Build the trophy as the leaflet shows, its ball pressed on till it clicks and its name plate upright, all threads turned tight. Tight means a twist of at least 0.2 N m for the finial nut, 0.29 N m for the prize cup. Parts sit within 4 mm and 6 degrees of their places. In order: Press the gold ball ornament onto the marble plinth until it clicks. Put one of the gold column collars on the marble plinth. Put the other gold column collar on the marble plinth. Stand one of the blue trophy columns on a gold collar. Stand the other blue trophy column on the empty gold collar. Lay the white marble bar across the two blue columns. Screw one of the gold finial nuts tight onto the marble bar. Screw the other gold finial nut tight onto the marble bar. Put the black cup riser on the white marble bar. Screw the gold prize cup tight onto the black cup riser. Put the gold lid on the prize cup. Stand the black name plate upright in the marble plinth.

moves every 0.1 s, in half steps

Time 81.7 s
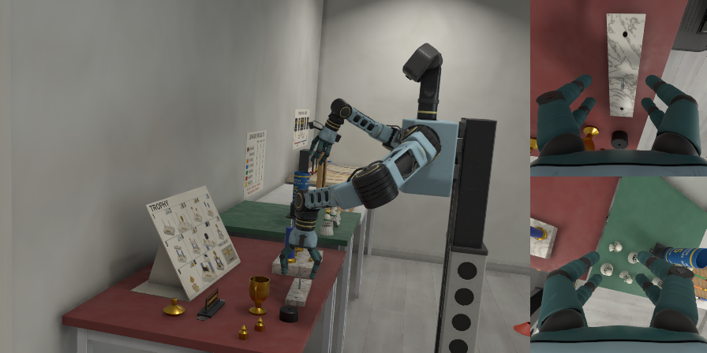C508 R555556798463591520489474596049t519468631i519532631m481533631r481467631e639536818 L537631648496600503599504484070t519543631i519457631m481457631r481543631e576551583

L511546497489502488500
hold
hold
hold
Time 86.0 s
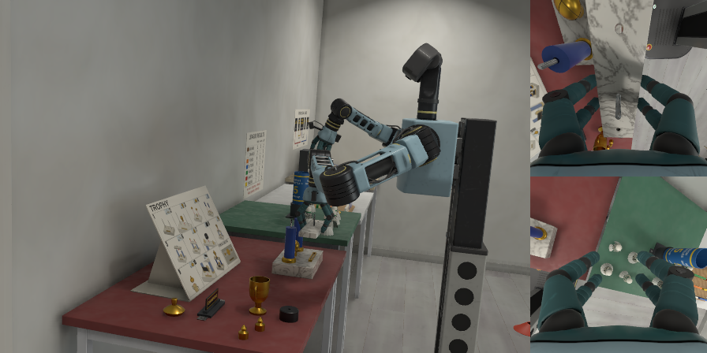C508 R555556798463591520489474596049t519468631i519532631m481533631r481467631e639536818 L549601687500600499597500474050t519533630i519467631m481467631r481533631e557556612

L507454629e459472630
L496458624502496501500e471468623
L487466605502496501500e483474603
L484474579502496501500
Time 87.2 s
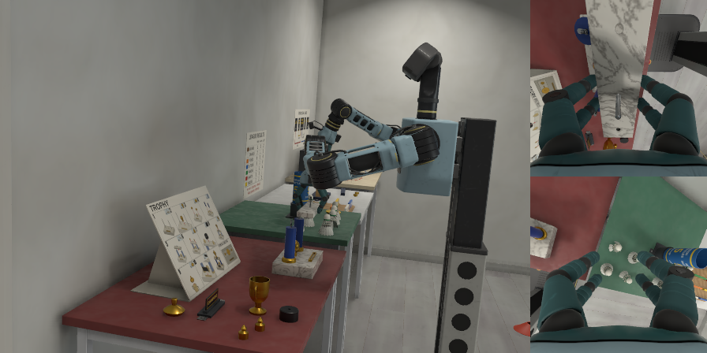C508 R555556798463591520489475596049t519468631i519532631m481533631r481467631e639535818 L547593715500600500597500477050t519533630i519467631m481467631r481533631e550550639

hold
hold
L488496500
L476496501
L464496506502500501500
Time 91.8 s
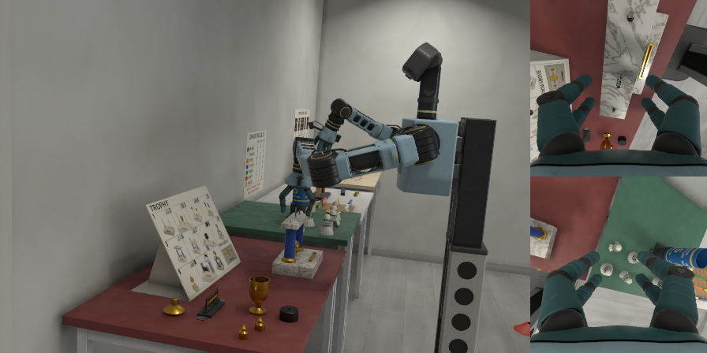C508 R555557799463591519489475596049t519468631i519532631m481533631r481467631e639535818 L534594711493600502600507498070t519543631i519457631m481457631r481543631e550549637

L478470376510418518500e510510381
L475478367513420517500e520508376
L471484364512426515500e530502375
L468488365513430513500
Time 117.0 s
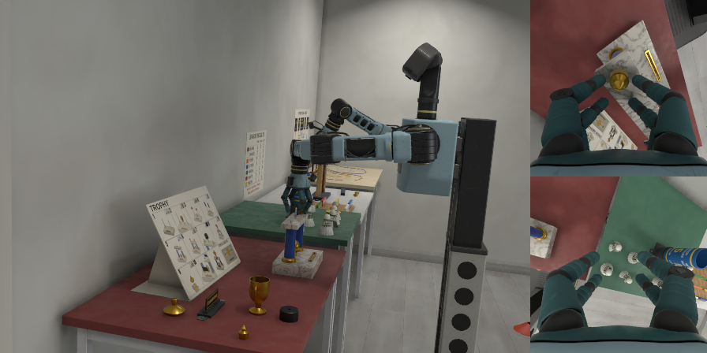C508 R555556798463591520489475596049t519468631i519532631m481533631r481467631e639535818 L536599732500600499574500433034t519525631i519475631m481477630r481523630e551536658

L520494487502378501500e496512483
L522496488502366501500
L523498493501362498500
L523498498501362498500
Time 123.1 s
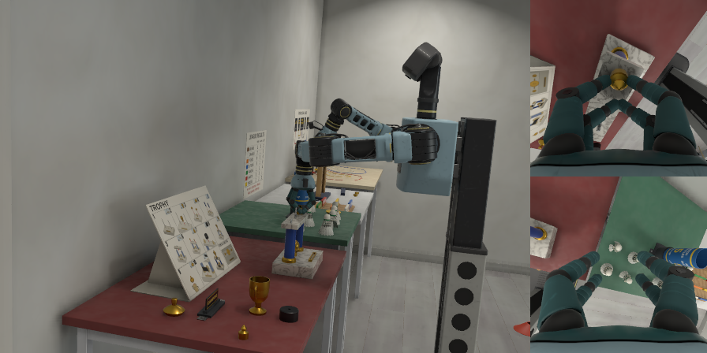C508 R554556798463591520489475596049t519468631i519532631m481533631r481467631e639535818 L539599731500600500600500507017t519517629i519484630m481495626r481505626e550537655

L482498503500642500500m500524484r500476484
L483498508500642500500
L486498510500634500500
L492498509500594500500
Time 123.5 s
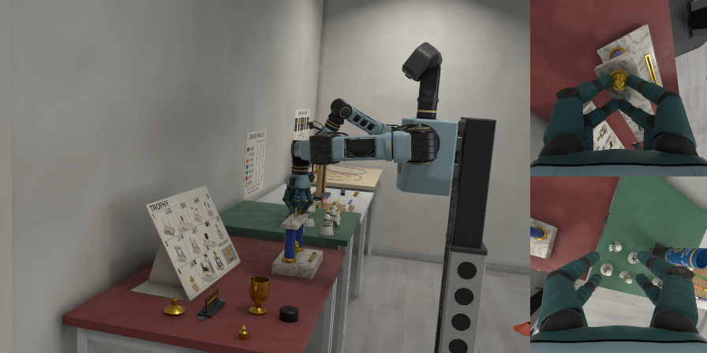C508 R555556798463591520489475596049t519468631i519532631m481533631r481467631e639535818 L535599732500600500572500431017t519517629i519484630m481495626r481505626e551536657

L498498503500550500500t500478490i500536477
hold
hold
hold
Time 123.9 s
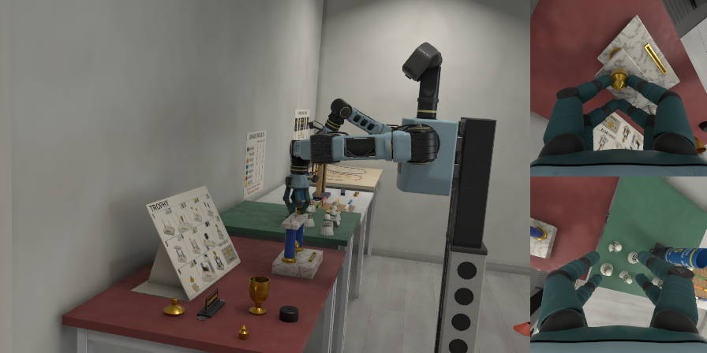C508 R555556798463591520489475596049t519468631i519532631m481533631r481467631e639535818 L535599733500600500555500417018t519518630i519484630m481495627r481505627e551536658

Lt500483493i500529485m500518489r500482489
Lt500494498i500510496m500506497r500494497
Lt500501500i500499500m500499500r500501500
Lt500503500i500497500m500497500r500503500
Lt500505500i500495500m500495500r500505500
Lt500507500i500494500m500488502r500512502
Lt500505501m500487503r500514503
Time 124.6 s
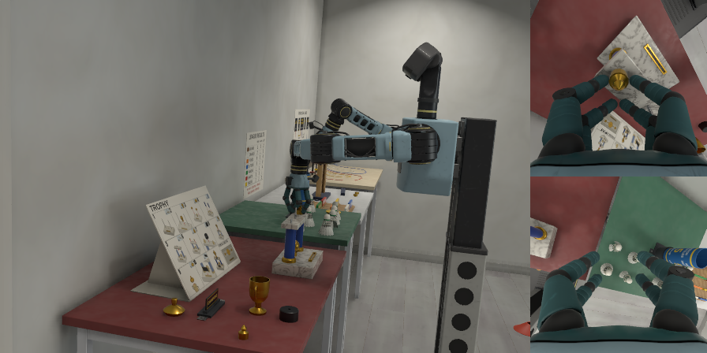C508 R555556798463591520489475596049t519468631i519532631m481533631r481467631e639535818 L535599733500600500555500417028t519523630i519479630m481489627r481511627e551536658

Lt500501501m500488503r500512503
L502500497500492500500m500492502r500508502
L507498493500452500500t500499501m500495502r500505502
L513494487500408500500m500497501e497512489
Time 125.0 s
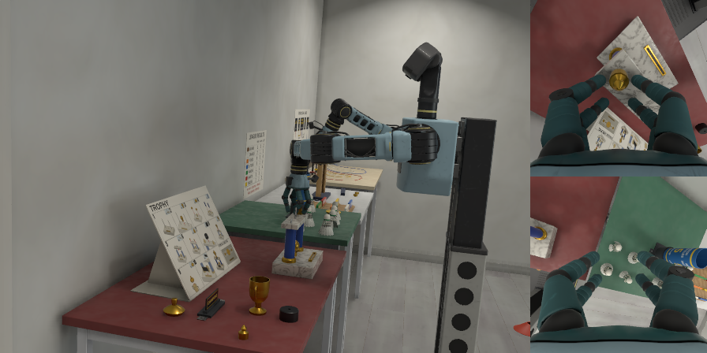C508 R555556798463591520489475596049t519468631i519532631m481533631r481467631e639535818 L535599733500600500562500421032t519524631i519476631m481478630r481522630e551536658

L517494484500376500500e496510483
L520496487500364500500e497512489
L521498492500360500500
L524498496500358500500
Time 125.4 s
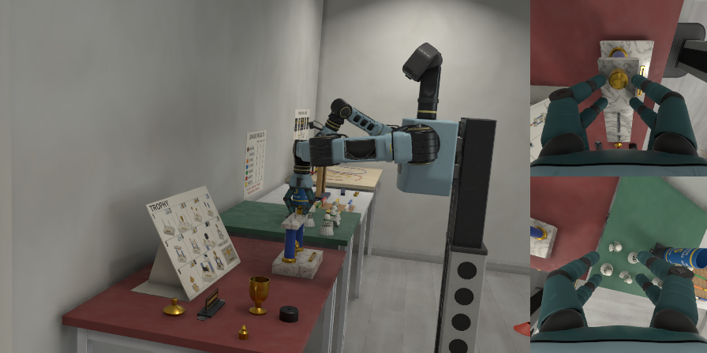C508 R555556798463591520489475596049t519468631i519532631m481533631r481467631e639535818 L538599731500600500599500487033t519524631i519475631m481476631r481524631e551537656

L525498501502358501500
L523500505502358501500
L520500510500358500500
L518500513500358500500
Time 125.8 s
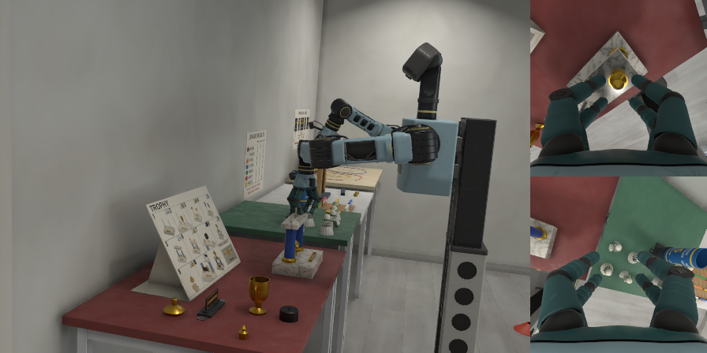C508 R555556798463591520489475596049t519468631i519532631m481533631r481467631e639535818 L542599732500600500575500566033t519524631i519475631m481476631r481524631e551539656

L513498517500360500500
L510498518502360501500
L505498519502360501500
L500498519500358500500
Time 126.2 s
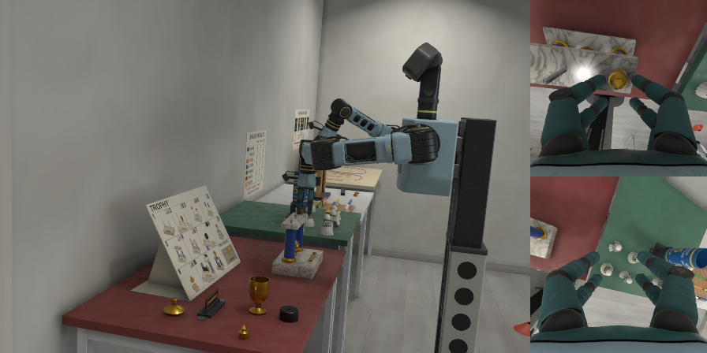C508 R555556798463591520489475596049t519468631i519532631m481533631r481467631e639535818 L543599736500600500501500600033t519524631i519475631m481476631r481524631e552540659

L496500518500358500500
L492500516500358500500
L489498514502360501500
L484498511502360501500
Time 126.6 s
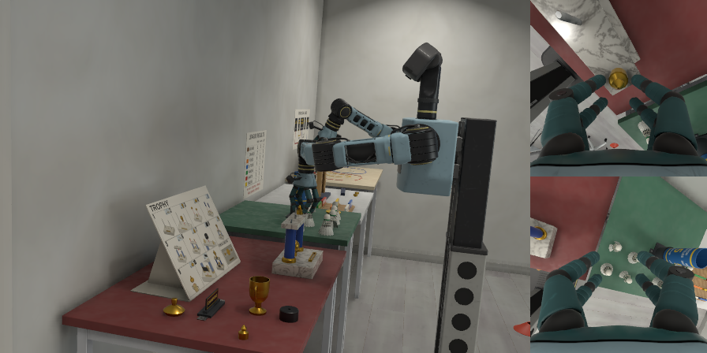C508 R555556798463591520489475596049t519468631i519532631m481533631r481467631e639535818 L542599739500600500425500567033t519524631i519475631m481476631r481524631e554541663

L481498507500360500500
L480500502500358500500e510512514
L480498497500358500500e508514510
L481500493500360500500
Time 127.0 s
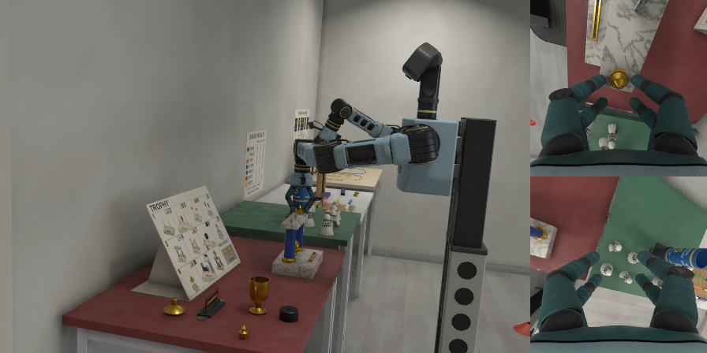C508 R555556798463591520489475596049t519468631i519532631m481533631r481467631e639535818 L538599740500600500401500488033t519524631i519475631m481476631r481524631e556543665

L481500488500360500500
L483502485499360502500
L487502480499358502500
L489502479502366501500
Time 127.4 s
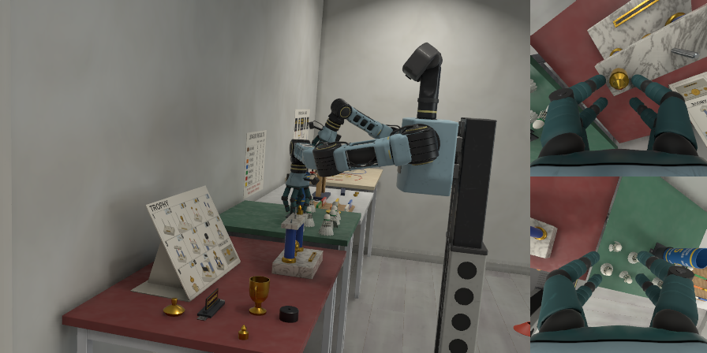C508 R555556798463591520489475596049t519468631i519532631m481533631r481467631e639535818 L535599738500600499443500418033t519524631i519475631m481476631r481524631e556544664

L496500483502406501500
L497500489500452500500
L500498496500484500500
hold
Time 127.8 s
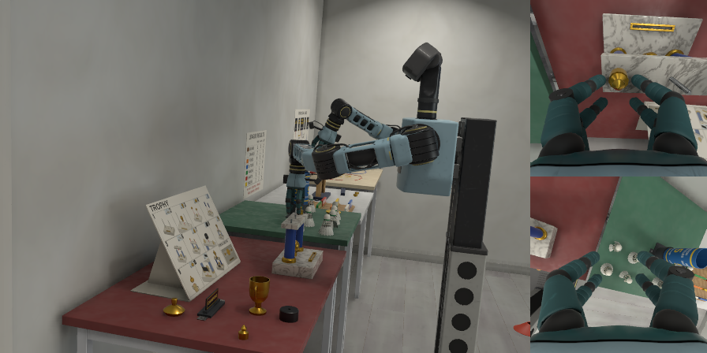C508 R555556798463591520489475596049t519468631i519532631m481533631r481467631e639535818 L534599736500600500481500402033t519524631i519475631m481476631r481524631e555546663

hold
Lt500494500i500505501m500505501r500495500
Li500510501m500510501
Lt500494500m500507500r500495500
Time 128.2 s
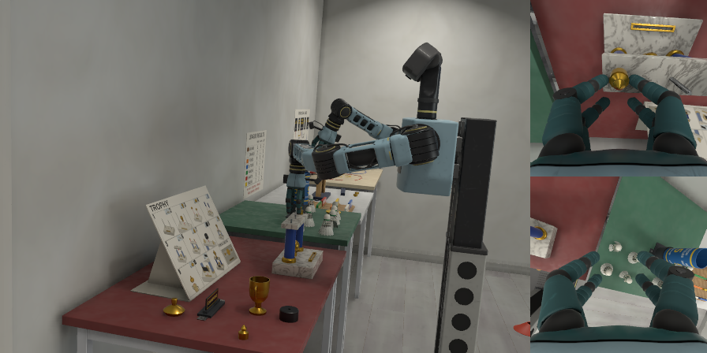C508 R555556798463591520489475596049t519468631i519532631m481533631r481467631e639535818 L534599737500600500482500402023t519520631i519481631m481481632r481521631e555546663

Lt500494500i500505500m500506500r500495500
Lt500499500i500501500r500495500
Lt500498499i500504498m500502499r500498499
Lt500489496i500518493m500514494r500487495
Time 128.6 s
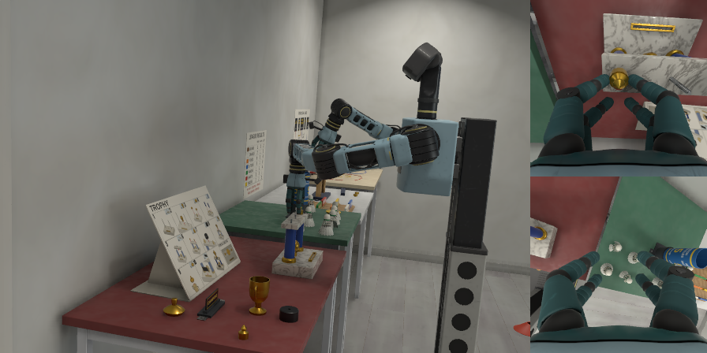C508 R555556798463591520489475596049t519468631i519532631m481533631r481467631e639535818 L534599737500600500481500402021t519519632i519482632m481485631r481516631e555546663

Lt500482492i500528487m500524488r500477489
L504500498500508500500t500480491i500530484m500525486r500476487
L507500504500548500500i500529486m500516491r500484492
L510498511500592500500t500482493i500527487m500513493r500487493
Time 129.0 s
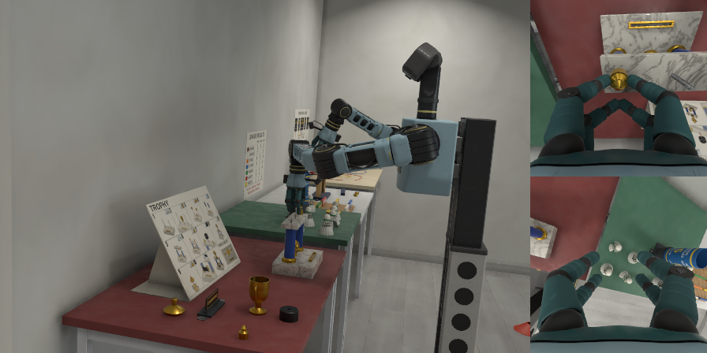C508 R554556798463591520489475596049t519468631i519532631m481533631r481467631e639535818 L534599737500600500467500406018t519517631i519483631m481496627r481507627e555546663

L515498514500624500500t500483494m500512494r500488494
L518498513500638500500i500526488
L521498511500640500500t500484494i500525489m500511495r500489495
L522498507500642500500i500524489r500490495
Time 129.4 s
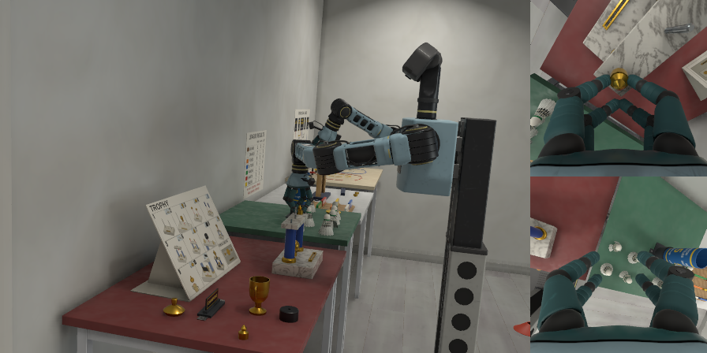C508 R555556798463591520489475596049t519468631i519532631m481533631r481467631e639535818 L537599740500600500409500459018t519518631i519484631m481496627r481507627e556543665

L525498501500640500500t500485494i500523490m500510495r500491496
L525498497500642500500m500509495
L524498491500640500500t499486495i500522491m500508496r500492496
L522498488500640500500
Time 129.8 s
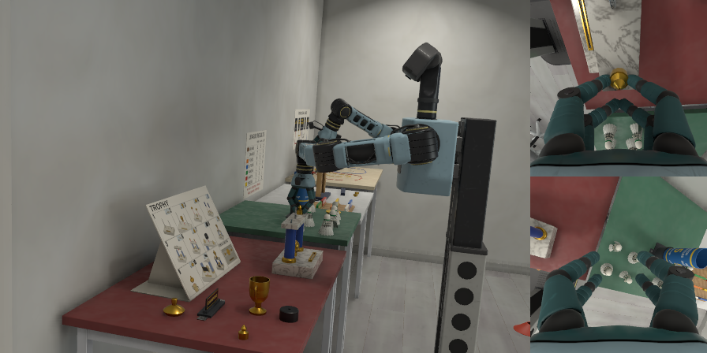C508 R555556798463591520489475596049t519468631i519532631m481533631r481467631e639535818 L541599740500600500409500541018t519518631i519483631m481496627r481507628e555542665

L519498484500640500500i500521491m500507496
L516500482500642500500r500493496
L511498479500642500500t500487495e491500480
L508498476500640500500m500507497r500493497
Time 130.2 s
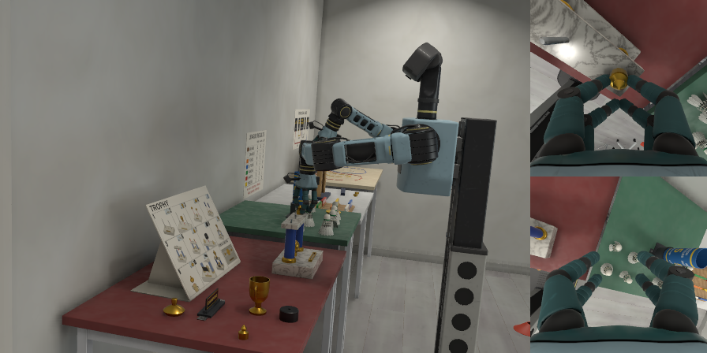C508 R555556798463591520489475596049t519468631i519532631m481533631r481467631e639535818 L543599737500600500470500595018t518518631i519483632m481496627r481508627e553541661

L503498476500640500500
L499498476500640500500
L493498477500642500500
L489498479500642500500
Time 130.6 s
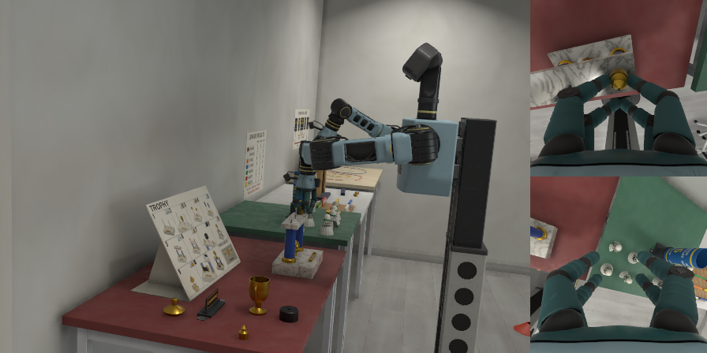C508 R555556798463591520489475596049t519468631i519532631m481533631r481467631e639536818 L543599733500600500551500586018t518517631i519483632m481496627r481508628e551540657

L487498483500642500500
L483498485500640500500
L480498490500640500500
L480498495500640500500
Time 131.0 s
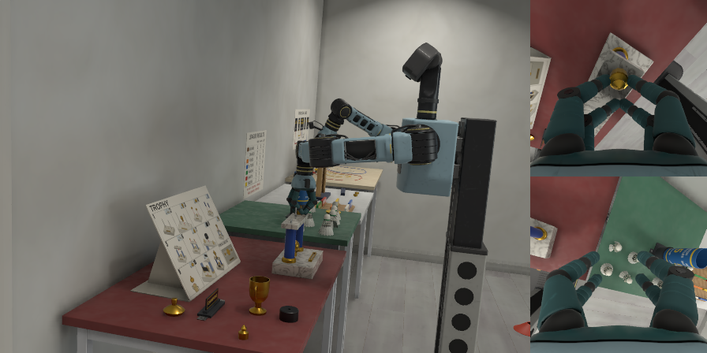C508 R555556798463591520489475596049t519468631i519532631m481533631r481467631e639536818 L540599731500600500598500519018t518517631i519483632m481496627r481508628e550538655

L479498499500642500500
L481498505500642500500
L483498508500642500500
L485498512500634500500
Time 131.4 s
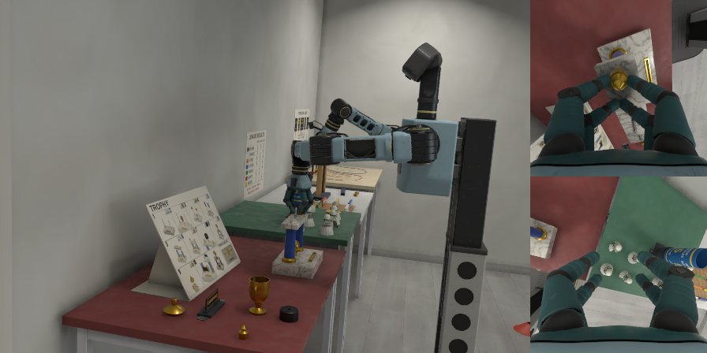C508 R554556798463591520489475596049t519468631i519532631m481533631r481467631e639536818 L536599732500600500579500439018t518517631i519483632m481496627r481508628e551536657

L492498509500594500500
L498498503500550500500i499520492
hold
Li499521491
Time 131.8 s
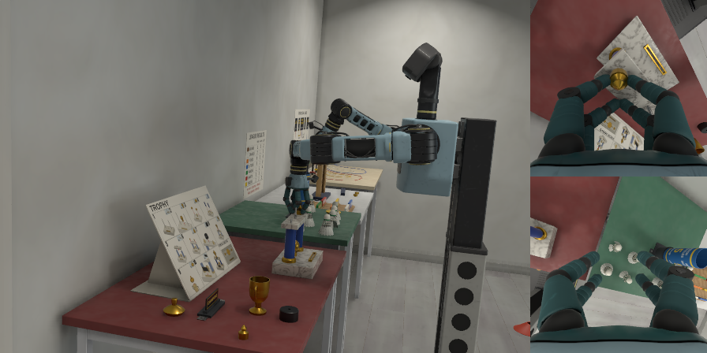C508 R555556798463591520489475596049t519468631i519532631m481533631r481467631e639536818 L535599733500600500556500417018t518518631i519483632m481496627r481508628e551536658

hold
Lt500490497i499516494m500505498r500495498
Lt500497499i500505498m500502499r500498499
Lt500501500i500499500m500499500r500501500
Lt500503500i500497500m500497500r500503500
Lt500505500i500495500m500495500r500505500
Lt500508500i500493500m500485502r500511502
Lt500504500m500485503r500512503
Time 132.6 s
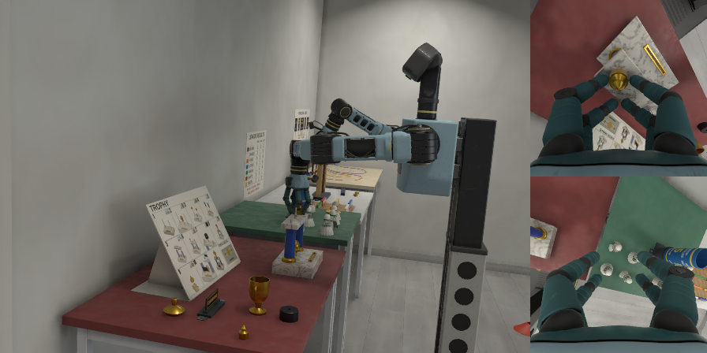C508 R555556798463591520489475596049t519468631i519532631m481533631r481467631e639536818 L535599733500600500556500417029t518523631i519478632m481490628r481513628e551536658

Li500497500m500487503r500510503
Lm500492502r500507502
hold
L502498497500492500500i500501499m500497500
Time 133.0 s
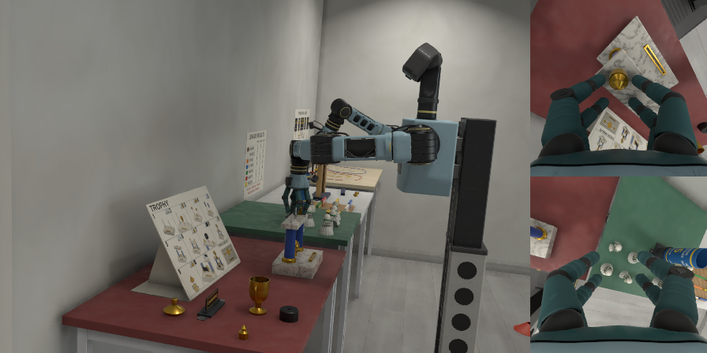C508 R555556798463591520489475596049t519468631i519532631m481533631r481467631e639536818 L535599733500600500556500417034t518525631i519475632m481477631r481523631e551536658

L507496493500452500500
L513494487500408500500
L518494486502376501500
L522496488500364500500
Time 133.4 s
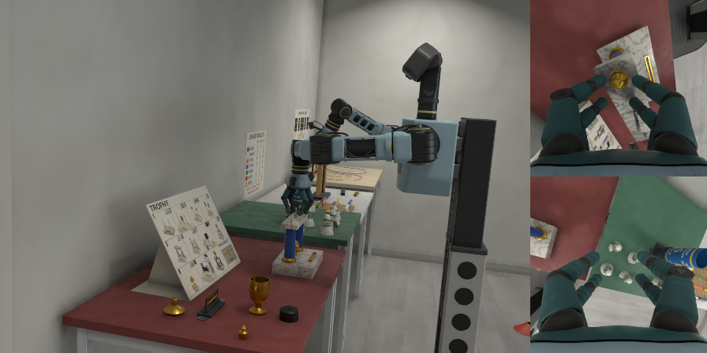C508 R555556798463591520489475596049t519468631i519532631m481533631r481467631e639536818 L537599732500600500586500448033t518525631i519476631m481476631r481524631e551536656

L523498493500360500500
L524500496500358500500e501512498
L522500502500358500500e503516502
L523498505500358500500
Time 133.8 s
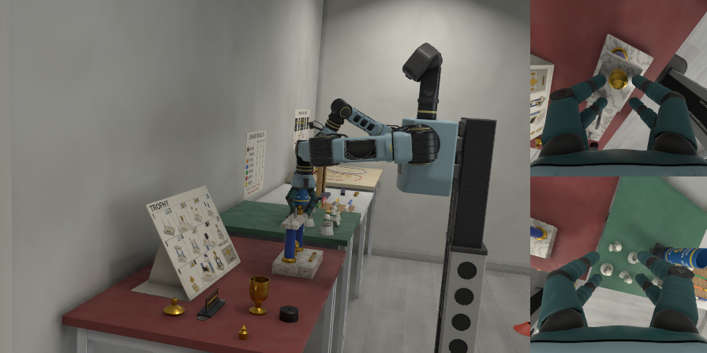C508 R555556798463591520489475596049t519468631i519532631m481533631r481467631e639536818 L540599731500600500595500530033t518525631i519476631m481476631r481524631e550537655

L520498510500360500500
L518498513500360500500
L513500517500360500500
L510500518500358500500
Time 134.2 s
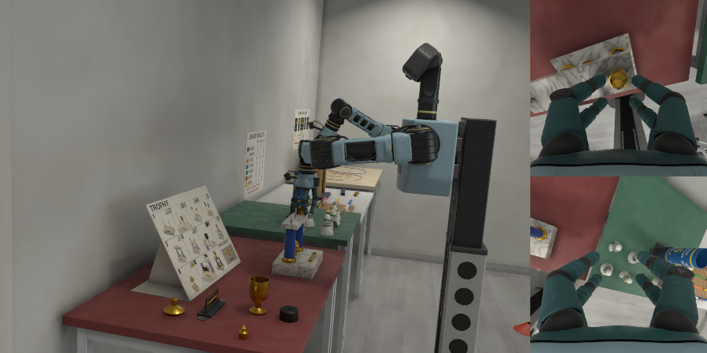C508 R555556798463591520489475596049t519468631i519532631m481533631r481467631e639536818 L543599734500600500541500591033t518525631i519476631m481476631r481524631e551539658

L505498519500358500500
L500498519502360501500
L496498518502360501500
L492500516500360500500
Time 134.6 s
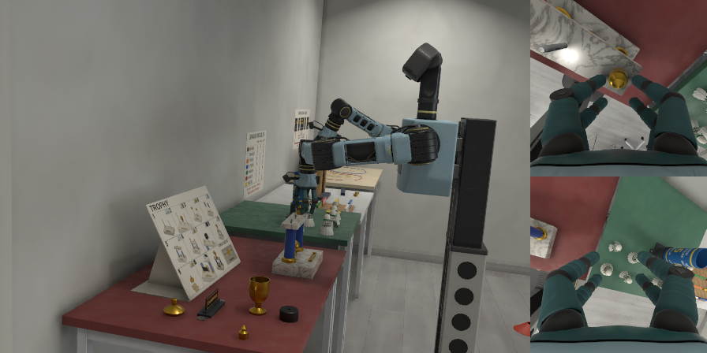C508 R555556798463591520489475596049t519468631i519532631m481533631r481467631e639536818 L543599738500600500459500591033t518525631i519476631m481476631r481524631e553540661

L487500513500358500500
L484498511500358500500e513512525
L481498507499360502500
L480498502500360500500
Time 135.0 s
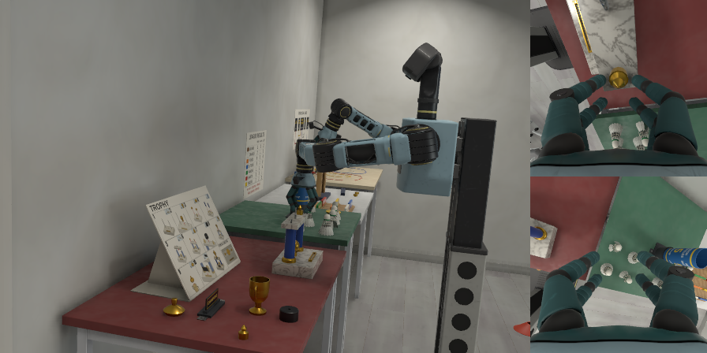C508 R555556798463591520489475596049t519468631i519532631m481533631r481467631e639536818 L540599740500600500404500529033t518525631i519476631m481476631r481524631e555542665

L480500497500360500500
L481500493502360501500
L481500488500360500500
L483502485500360500500
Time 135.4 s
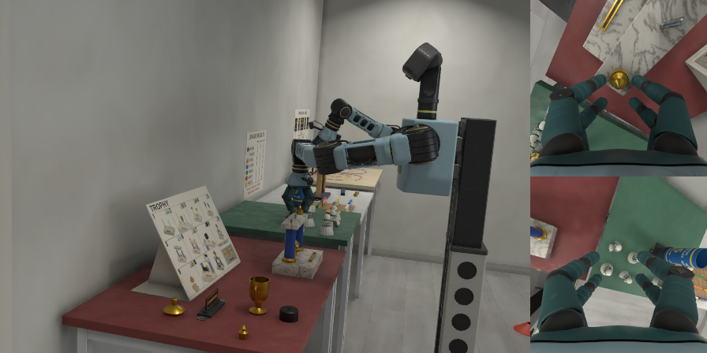C508 R555556798463591520489475596049t519468631i519532631m481533631r481467631e639535818 L536599740500600500414500448033t518525631i519476631m481476631r481524631e555543665

L487502480500358500500
L489502479499366502500
L494500482499406502500
L499500490500452500500
